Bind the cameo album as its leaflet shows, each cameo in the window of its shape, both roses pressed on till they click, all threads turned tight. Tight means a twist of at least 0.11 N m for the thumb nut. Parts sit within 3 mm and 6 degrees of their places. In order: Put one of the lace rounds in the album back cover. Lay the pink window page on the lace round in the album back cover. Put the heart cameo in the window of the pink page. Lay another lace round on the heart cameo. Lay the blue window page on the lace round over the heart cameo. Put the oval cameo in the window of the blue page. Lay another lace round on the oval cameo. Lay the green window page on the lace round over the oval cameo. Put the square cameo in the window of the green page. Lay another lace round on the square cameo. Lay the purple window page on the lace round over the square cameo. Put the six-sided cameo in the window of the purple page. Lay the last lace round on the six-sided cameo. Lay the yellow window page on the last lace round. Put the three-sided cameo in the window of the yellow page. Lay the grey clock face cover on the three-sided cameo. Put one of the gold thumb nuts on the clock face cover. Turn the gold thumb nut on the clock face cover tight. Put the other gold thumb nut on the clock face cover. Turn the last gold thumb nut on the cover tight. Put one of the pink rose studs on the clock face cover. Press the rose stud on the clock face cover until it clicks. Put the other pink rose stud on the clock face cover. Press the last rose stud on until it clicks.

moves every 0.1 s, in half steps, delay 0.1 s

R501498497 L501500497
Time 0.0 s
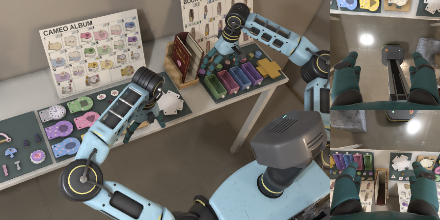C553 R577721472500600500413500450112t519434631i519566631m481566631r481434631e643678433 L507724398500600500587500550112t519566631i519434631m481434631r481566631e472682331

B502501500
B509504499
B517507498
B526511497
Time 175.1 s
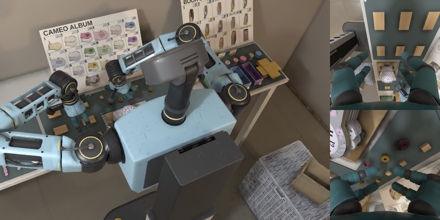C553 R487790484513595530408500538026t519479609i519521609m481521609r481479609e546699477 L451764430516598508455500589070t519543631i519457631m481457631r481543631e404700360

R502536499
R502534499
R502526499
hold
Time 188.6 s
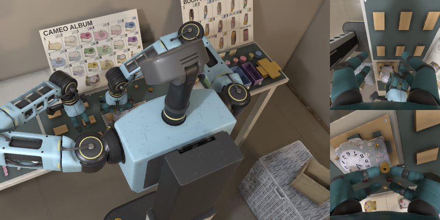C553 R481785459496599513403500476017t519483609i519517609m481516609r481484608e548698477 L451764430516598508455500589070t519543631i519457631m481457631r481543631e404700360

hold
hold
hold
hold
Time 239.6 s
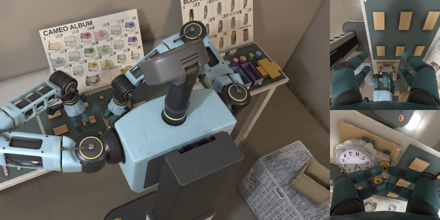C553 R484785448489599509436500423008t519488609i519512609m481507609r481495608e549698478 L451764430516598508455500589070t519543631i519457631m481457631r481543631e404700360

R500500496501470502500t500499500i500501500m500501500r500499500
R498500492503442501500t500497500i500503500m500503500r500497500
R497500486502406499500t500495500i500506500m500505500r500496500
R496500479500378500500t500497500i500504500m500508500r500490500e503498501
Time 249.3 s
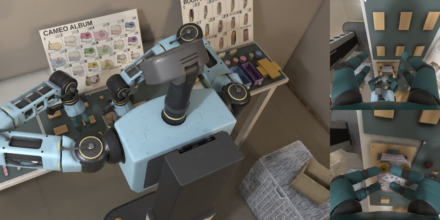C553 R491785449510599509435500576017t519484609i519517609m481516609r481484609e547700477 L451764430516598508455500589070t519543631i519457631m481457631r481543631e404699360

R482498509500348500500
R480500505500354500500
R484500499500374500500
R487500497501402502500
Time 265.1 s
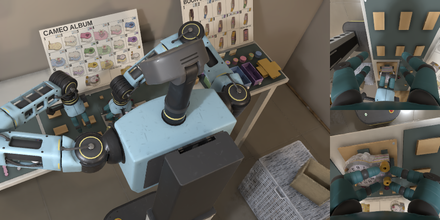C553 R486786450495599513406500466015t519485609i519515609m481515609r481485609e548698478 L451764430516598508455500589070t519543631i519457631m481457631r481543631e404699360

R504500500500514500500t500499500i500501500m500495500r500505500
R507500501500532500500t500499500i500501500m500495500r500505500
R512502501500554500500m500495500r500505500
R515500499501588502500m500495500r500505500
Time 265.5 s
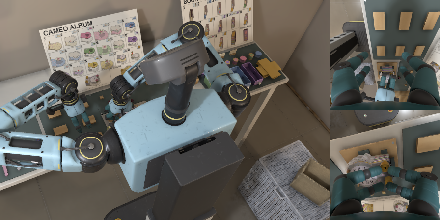C553 R486785450497599513403500474010t519487609i519513609m481509609r481491609e548698477 L451764430516598508455500589070t519543631i519457631m481457631r481543631e404699360

R521500496501616502500t500502499i500497498m500498498r500502498
R523500493501636502500t500503498i500495497m500497497r500502497
R523500488500646500500t500504498r500503497
R521500485500648500500i500495498m500496497e497508499
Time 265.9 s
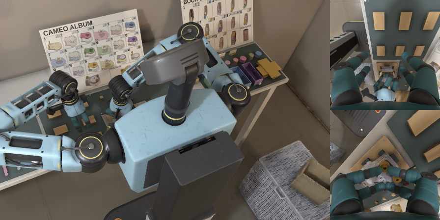C553 R489785450504599513405500532009t519487609i519512608m481506609r481493608e547699477 L452764430516598508455500589070t519543631i519457631m481457631r481543631e404699360

R518500482500650500500t500504498i500494497r500504497
R513500480500650500500m500496497
R509500478500650500500t500505497i500493496m500495496r500505497
R505502478500650500500
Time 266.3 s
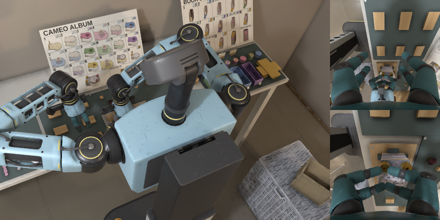C553 R492785447512599505462500593008t519488609i519512609m481506608r481494608e547701477 L451764430516598508455500589070t519543631i519457631m481457631r481543631e404700360

R500502478500648500500i500492495m500494496r500506496
R494502479500650500500
R490502480499650498500t500506496i500491494m500493495r500507495
R486502485500650500500e512502505
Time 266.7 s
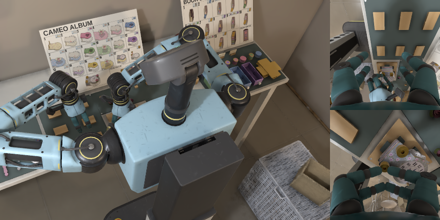C553 R492786443512599494545500589008t519487609i519512609m481506608r481494608e549703478 L451764430516598508455500589070t519543631i519457631m481457631r481543631e404699360

R483502488500648500500t500507495i500490493m500492494r500508494e512498505
R481502494500646500500e512496505
R481502498498638501500t500508495i500488492m500491493r500509493e508492503
R485502501498620501500e505494502
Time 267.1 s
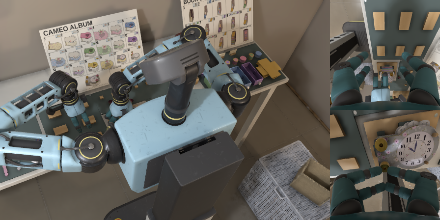C553 R489786441503599487597500525008t519488609i519512609m481505608r481495607e550703479 L451764429516598508455500589070t519543631i519457631m481457631r481543631e404699360

R488502504500600500500t500509494i500488491m500490492
R490502507500586500500
R492502506500578500500
R493502508499576503500
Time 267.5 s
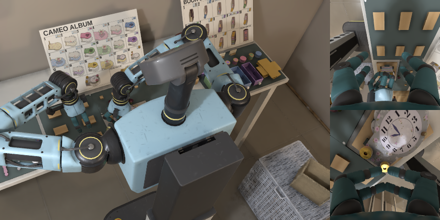C553 R486786441495599488593500463008t519488609i519512609m481505608r481495607e551701479 L451764430516598508455500589070t519543631i519457631m481457631r481543631e404699360

R496502509501574502500
R496502509501574502500
R496502511500574500500
R496502511500574500500
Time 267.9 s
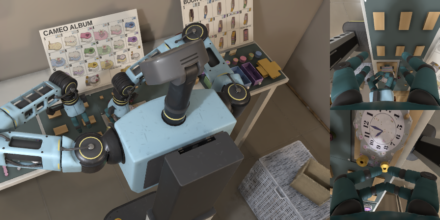C553 R484786442490599491569500427008t519488609i519512609m481505608r481495607e552701480 L451764430516598508455500589070t519543631i519457631m481457631r481543631e404699360

R499502512500574500500
R499502512501574502500
R500502513501574502500
R502502513501574502500e494494496
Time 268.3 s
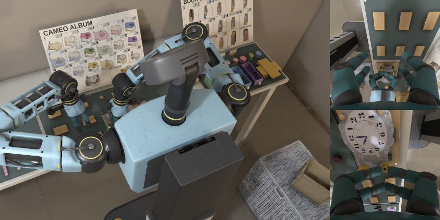C553 R483786444487599496532500405008t519488609i519512609m481505608r481495607e551700479 L451764430516598508455500589070t519543631i519457631m481457631r481543631e404699360

R502502513501574502500
R504502513501574502500
R506502513501574502500
R506502513500576500500
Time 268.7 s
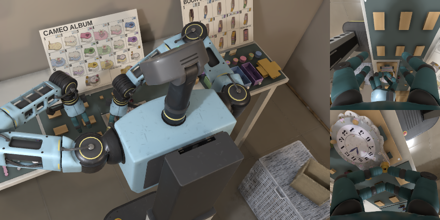C553 R483786446486599501490500400008t519488609i519512609m481505608r481495607e551699479 L451764430516598508455500589070t519543631i519457631m481457631r481543631e404700360

R508502512500574500500
R507502510500570500500
R507502510501560502500
R505502506501542502500
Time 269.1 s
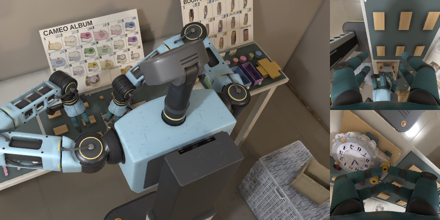C553 R483786448488599507451500413008t519488609i519512609m481505608r481495607e550700479 L451764430516598508455500589070t519543631i519457631m481457631r481543631e404700360

hold
hold
R502500499500500500500
hold
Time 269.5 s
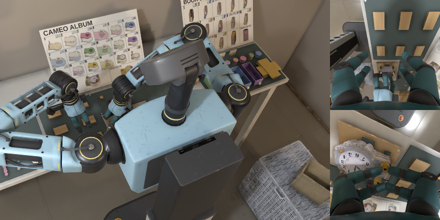C553 R484786448489599509436499424008t519488609i519513609m481505608r481495607e550700479 L452764430516598508455500589070t519543631i519457631m481457631r481543631e404700360

hold
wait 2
Rt500508495
R503498501500498500500t500504498i500494496m500495497r500504497
R502498499502492499500t500499500i500501500m500501500r500499500
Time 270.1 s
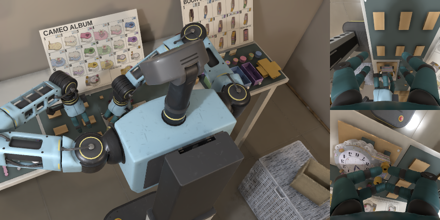C553 R484786448489599508436500423008t519488609i519513609m481505608r481495607e550700479 L451764430516598508455500589070t519543631i519457631m481457631r481543631e404700360

R501498497502476499500t500497500i500503500m500502500r500498500
R499498494501452502500t500495500i500505500m500504500r500496500
R496498488501420502500t500497500i500504500m500509500r500492500
R496500482500392500500t500498500i500501500r500492500
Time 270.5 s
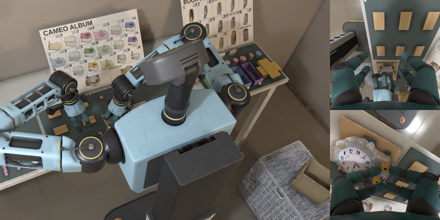C553 R483785448489599508446500416014t519485609i519515609m481508608r481492608e550700479 L451764430516598508455500589070t519543631i519457631m481457631r481543631e404700360

R498500479500372500500r500494501
R501502479500364500500e503500501
R505500479501362502500m500502500r500498501
R508500480499368503500
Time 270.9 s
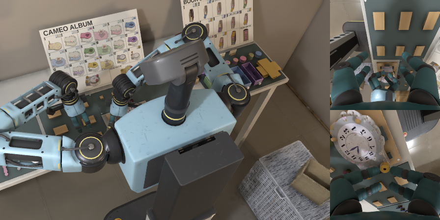C553 R483786445487599499509500400017t519483609i519516609m481515609r481485609e551700479 L451764430516598508455500589070t519543631i519457631m481457631r481543631e404700360

R510500484498388501500
R510500488500414500500
R508500494500448500500
hold
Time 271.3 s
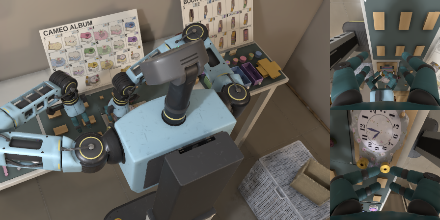C553 R484786442490599490569500428017t519483609i519516609m481517609r481484609e552701480 L451764430516598508455500589070t519543631i519457631m481457631r481543631e404700360

hold
hold
hold
Rt500505500i500495500m500495500r500505500
hold
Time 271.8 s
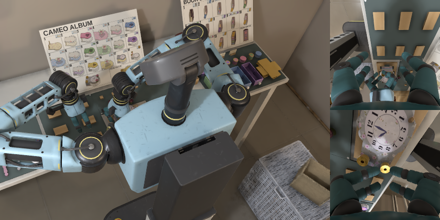C553 R484786442491599489577500436017t519483609i519516609m481517609r481484609e552702480 L451764430516598508455500589070t519543631i519457631m481457631r481543631e404700360

Rt500505500i500495500r500505500
R502500499t500499500i500501500m500495500r500505500
Rt500499500r500505500
Rm500495501r500505500
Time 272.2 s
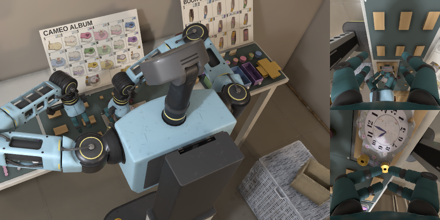C553 R484786442491599490577500436009t519488609i519513609m481512609r481489609e552701480 L452764430516598508455500589070t519543631i519457631m481457631r481543631e404700360

Rm500495500r500505500
Rm500495500
Rt500503498i500496498m500497497r500503497
hold
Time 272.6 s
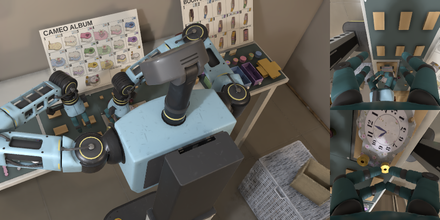C553 R484786442491599490577500436009t519488608i519513608m481507609r481494609e552702480 L451764430516598508455500589070t519543631i519457631m481457631r481543631e404700360

Ri500495498m500497497r500504497
Rt500503499r500504497
Ri500495498m500496497
Rt500504498i500495497r500505497
Ri500494496m500495496r500505496
hold
Rt500505497i500492495m500494495r500506495
R500500500500510500500m500493495r500507495
R499500503500526500500i500491495
R497502504500542500500t500506496i500491494m500492494r500508494
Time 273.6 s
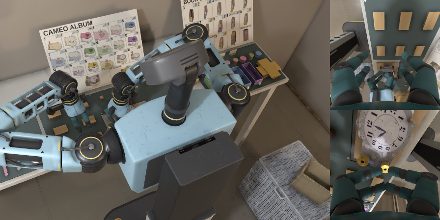C553 R484786442491599490575500434009t519488608i519513608m481506608r481495608e552701480 L451764430516598508455500589070t519543631i519457631m481457631r481543631e404700360

R498502505500550500500i500490493
R497502504500544500500t500507496i500489493m500491494
R499502503500528500500t500507495m500491493r500509493
hold
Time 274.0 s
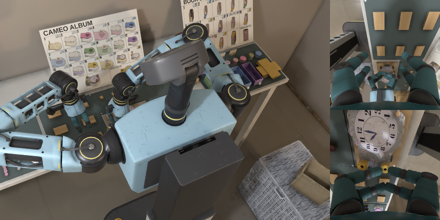C553 R483786443489599493556500417008t519488608i519513608m481506608r481495608e552701480 L452764430516598508455500589070t519543631i519457631m481457631r481543631e404700360

Rt500508495i500488492m500490492r500510492
hold
Rt500508494i500487491m500489491r500511491
R502500499t500509494i500486490
Rt500509493m500488490r500512490
Ri500485489r500512489
hold
R502500499500500500500
hold
Rm500489490r500511489
hold
Ri500486489m500490490r500510490
Rt500505497i500493496m500497496r500503496
R502500499501500502500t500499500i500501500m500503500r500497500
R502500499501498502500t500497500i500503500m500506501r500494501
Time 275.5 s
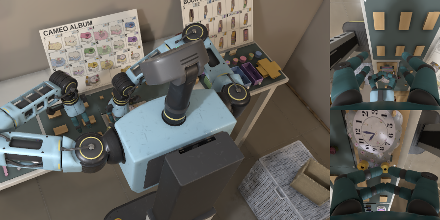C553 R483786443489599493554500416008t519488608i519513608m481506607r481495607e552701480 L451764430516598508455500589070t519543631i519457631m481457631r481543631e404700360

Rt500495500i500505500m500507501r500493501
R504492498t500491501i500511501m500514501r500485501
R504484498t500494501i500507501m500512501r500487501
R504472498i500503501
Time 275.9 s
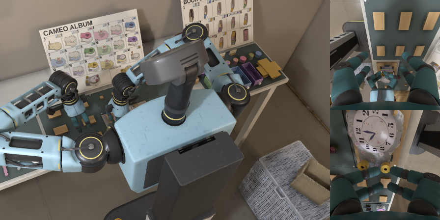C553 R483786443488599493555501416019t519483609i519518608m481514608r481487608e552701480 L451764430516598508455500589070t519543631i519457631m481457631r481543631e404700360

R502464499t500499500
R502460499t500499500m500501500
R502466499
R504476498
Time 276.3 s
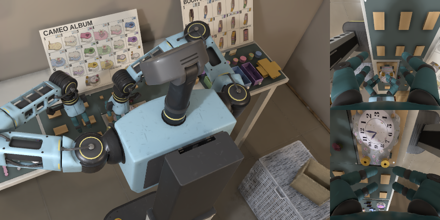C553 R483780443488599493555501416025t519479609i519521609m481522609r481478609e553698480 L451764430516598508455500589070t519543631i519457631m481457631r481543631e404700360

Rm500499500r500501500
R503494501
hold
hold
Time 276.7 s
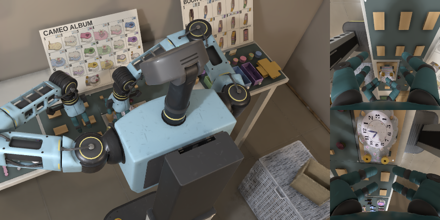C553 R483778443488599493555501416026t519479609i519521609m481522609r481478609e554697480 L451764430516598508455500589070t519543631i519457631m481457631r481543631e404700360

hold
Ri500501500m500500501r500500501
Rt500494508i500506508m500506509r500494509
Rt500480518i500521518m500520519r500480519
Rt500466521i500536521m500535521r500465521
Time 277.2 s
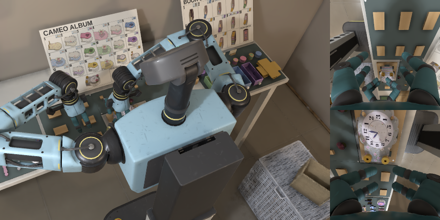C553 R483778443488599493555501416029t519478611i519522611m481523611r481477611e554697480 L451764430516598508455500589070t519543631i519457631m481457631r481543631e404700360

Rt500463513i500537514m500537514r500463514
Rt500476504i500524505m500524505r500476505
Rt500489500i500513500m500514500r500486500
Rt500497499
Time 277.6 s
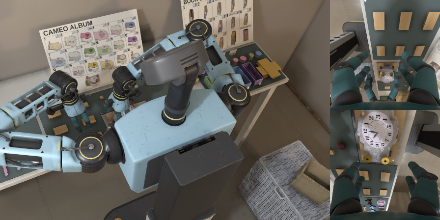C553 R483778443488599493555501416107t519437632i519560632m481560632r481440632e554697480 L451764430516598508455500589070t519543631i519457631m481457631r481543631e404700360

hold
R502496499t500507500i500493500m500493500r500507500
R502482499t500512500i500488500m500488500r500512500
R499466507498502501500t500512500i500489500
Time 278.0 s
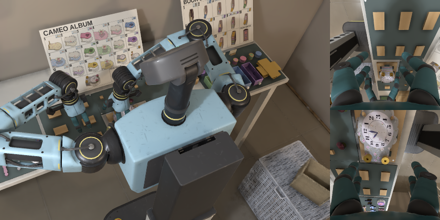C553 R483777443488599493555501416107t519439631i519562631m481562632r481438632e554697480 L451764430516598508455500589070t519543631i519457631m481457631r481543631e404700360

R489458532496508502500t500511499i500489499m500490499r500510499
R478458560497516504500t500511500i500489500m500490500r500510500
R466472593496524504500t500512500i500489500m500489500r500511500
R458488613496528506500t500512500i500488500m500488500r500511500
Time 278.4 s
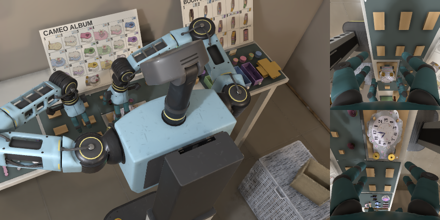C553 R481771449487599492550500413078t519454631i519548631m481549631r481451631e556695480 L451764430516598508455500589070t519543631i519457631m481457631r481543631e404700360

R455512621497532508500t500512500i500489500m500489500r500511500
R457534615499530507500t500512500i500488500m500489500r500511500
R468556592499524507500t500512500i500488500m500489500r500511500
R481572561500516504500t500511500i500488500m500488500r500512500
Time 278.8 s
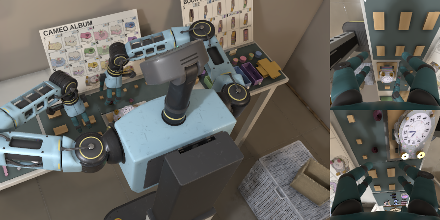C553 R473773468482598492535499406049t519469631i519535631m481536631r481463632e557699481 L451764430516598508455500589070t519543631i519457631m481457631r481543631e404700360

R491570531502508504500t500505500i500489500m500488500r500512500
R499556512t500504500i500494500m500494500r500506500
R501532502i500496500m500494500r500506500
Rt500504499i500495498m500495498r500505498
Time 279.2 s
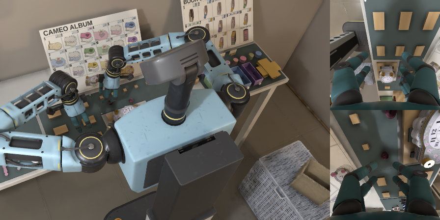C553 R471784474481598493530499405030t519477631i519524631m481525632r481474632e554706481 L451764430516598508455500589070t519543631i519457631m481457631r481543631e404700360

R502504499t500509497i500487496m500487496r500513496
Rt500499500i500499500m500499500r500502500
Rt500497501i500503501
hold
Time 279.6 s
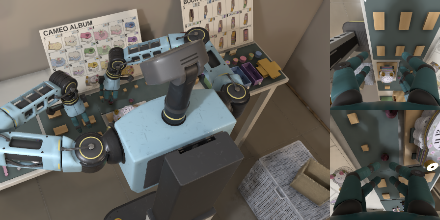C553 R471785474480598494530500405020t519481630i519517630m481518630r481482630e554707481 L451764430516598508455500589070t519543631i519457631m481457631r481543631e404700360

hold
Rm500501500
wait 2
R504508498
R504518498
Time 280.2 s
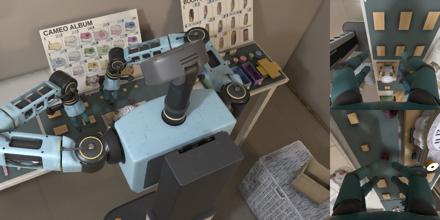C553 R471785474480598494530500405027t519479631i519521631m481522631r481479631e554707481 L451764430516598508455500589070t519543631i519457631m481457631r481543631e404700360

R504532498
R504540498
R502540499
R502532499
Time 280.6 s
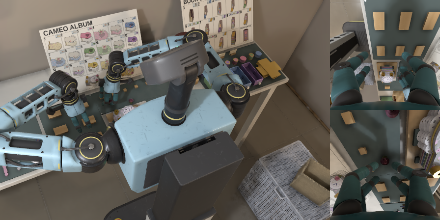C553 R471790474480598494530500405027t519479631i519521631m481522631r481479631e554709480 L451764430516598508455500589070t519543631i519457631m481457631r481543631e404700360

R502520499
hold
R504502498
hold
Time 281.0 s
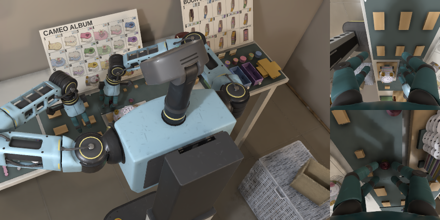C553 R471794474480598494530500405027t519479631i519521631m481522631r481479631e553711480 L451764430516598508455500589070t519543631i519457631m481457631r481543631e404700360

hold
hold
Rt500505500i500496500m500495500r500505500
hold
Rt500505500i500496500r500505500
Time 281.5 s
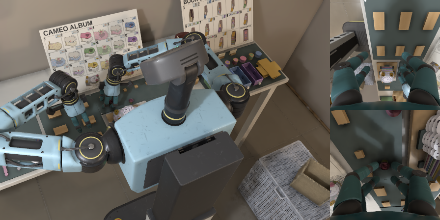C553 R471794474480598494530500405023t519481631i519520631m481520631r481481631e553711480 L451764430516598508455500589070t519543631i519457631m481457631r481543631e404700360

Rt500505500i500496500m500495500r500505500
Rt500505500i500496500m500495500r500505500
Rt500499500i500501500m500495500r500505500
Rt500499500m500495500r500504500
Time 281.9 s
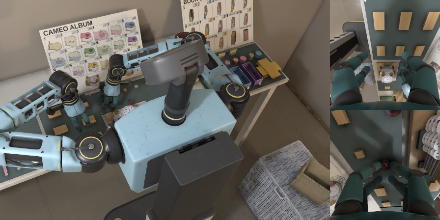C553 R471794474480598494530500405016t519485632i519518631m481514631r481487631e553711480 L451764430516598508455500589070t519543631i519457631m481457631r481543631e404700360

Rt500505498i500493498m500496498r500505498
Rt500510497i500487496m500491496r500510496
Rt500513495i500482493m500487493r500514493
R502490499t500511496r500511494
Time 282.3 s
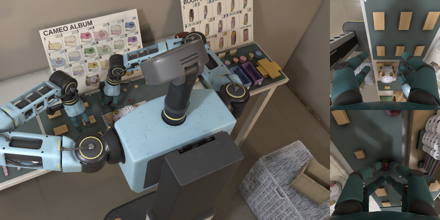C553 R471794474480598494530500405013t519487631i519516631m481507629r481494629e553711480 L451764430516598508455500589070t519543631i519457631m481457631r481543631e404700360

R502476499t500511496i500483493m500491496e498482501
R502450499
R504424500
R517406494500504500500
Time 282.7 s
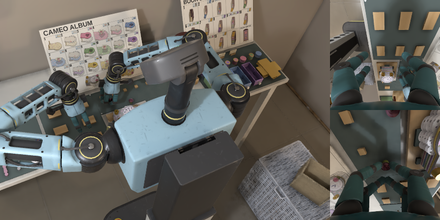C553 R471789474480598494530500405012t519488631i519516631m481507628r481495628e553709480 L451764430516598508455500589070t519543631i519457631m481457631r481543631e404700360

R538398486500508500500
R565412474500514500500
R594442460500518500500
R609472455497522499500
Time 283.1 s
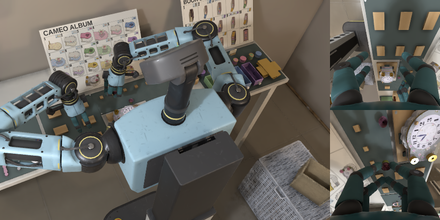C553 R477774472479598496525501403012t519488631i519516631m481506628r481495628e560699482 L451764430516598508455500589070t519543631i519457631m481457631r481543631e404699360

R609494455497522499500
R587508463497518499500
R559522475499512498500
R532524484
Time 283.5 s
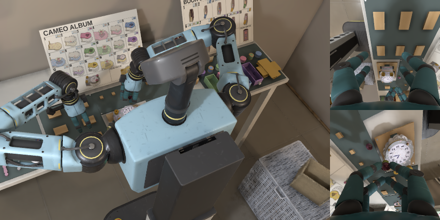C553 R493773465478598498514501401012t519488631i519516631m481507628r481495628e575695484 L452764430516598508455500589070t519543631i519457631m481457631r481543631e404700360

R516518492
hold
hold
hold
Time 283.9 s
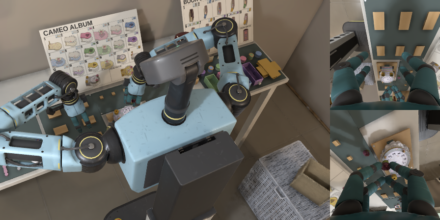C553 R496775464479598498512500401012t519488631i519516631m481507628r481495628e577696484 L451764430516598508455500589070t519543631i519457631m481457631r481543631e404699360

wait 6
R502502499
R502504499
R502508499
R502510499
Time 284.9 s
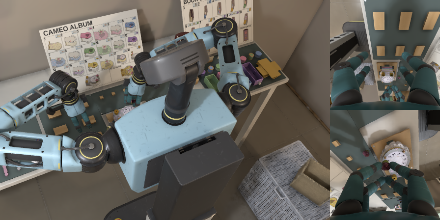C553 R496776464479598498512500401012t519488631i519516631m481507628r481495628e577696484 L452764430516598508455500589070t519543631i519457631m481457631r481543631e404699360

R502510499
R502512499
R502512499
R502512499
